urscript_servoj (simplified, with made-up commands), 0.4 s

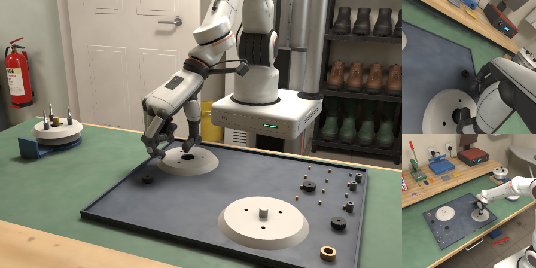R joints -8 9 125 -65 23 75, 616 30 863, 4 -1 -100, 94 -34 4, 30, tips 23 31 157, 23 103 158, 9 62 105, -14 57 94, -30 55 85. Torso joints 440. Base. Camera 1359 528 1263, -81 -46 -36, -50 87 0
servoj([-0.1409, 0.1572, 2.1763, -1.1428, 0.4095, 1.3021])
rq_move(198)
set_thumb([0.023, 0.031, 0.157])
set_index([0.023, 0.103, 0.158])
set_middle([0.009, 0.062, 0.105])
set_ring([-0.014, 0.057, 0.094])
set_little([-0.030, 0.055, 0.085])
set_torso([0.440])
set_base([0.000, 0.000, 0.0000])

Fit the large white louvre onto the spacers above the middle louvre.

servoj([-0.1382, 0.1600, 2.1765, -1.1467, 0.4056, 1.3084])
rq_move(199)
set_thumb([0.023, 0.031, 0.156])
set_little([-0.031, 0.056, 0.084])
